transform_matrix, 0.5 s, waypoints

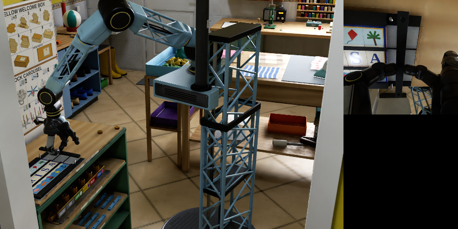R 455 561 62, 2 -5 -100, 29 -96 5, 10, tips 0 -19 159, 30 101 174, 0 15 160, -30 100 174. Base. Camera -979 1643 978, 55 -74 -40, -80 -59 -1
matrix: 0.958 0.288 0.018 0.455 0.288 -0.956 -0.049 0.561 0.003 0.052 -0.999 0.062; gripper: 0.010; thumb: 0.000 -0.019 0.159; index: 0.030 0.101 0.174; middle: 0.000 0.015 0.160; ring: -0.030 0.100 0.174
base: 0.000 0.000 0.000

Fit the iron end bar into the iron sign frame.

matrix: 0.959 0.283 0.004 0.450 0.283 -0.958 -0.054 0.581 -0.011 0.053 -0.999 0.058; gripper: 0.000; thumb: 0.000 -0.012 0.155; index: 0.030 0.108 0.170; middle: 0.000 0.005 0.155; ring: -0.030 0.100 0.175
